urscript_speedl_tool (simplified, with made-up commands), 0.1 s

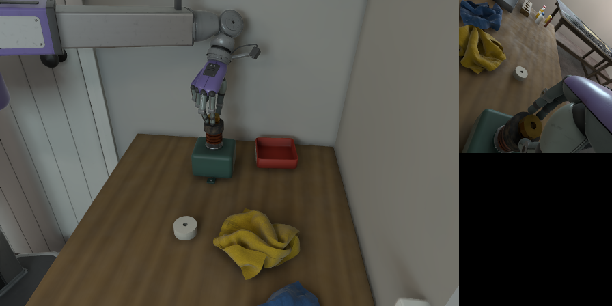R -37 419 783, 0 100 0, -42 0 -91, 36, tips 14 22 122, 24 73 123, 6 73 123, -9 31 78, -18 32 70. Camera 1353, 1 57 82, 100 -1 0

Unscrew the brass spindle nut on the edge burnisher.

speedl(in_tool([-0.010, 0.007, 0.002, 0.01, 0.02, -0.33]), a=5)
rq_move(169)
set_thumb([0.008, 0.029, 0.000])
set_index([0.000, -0.041, 0.000])
set_middle([0.000, -0.041, 0.000])
set_ring([0.000, 0.000, 0.000])
set_little([0.000, 0.000, 0.000])
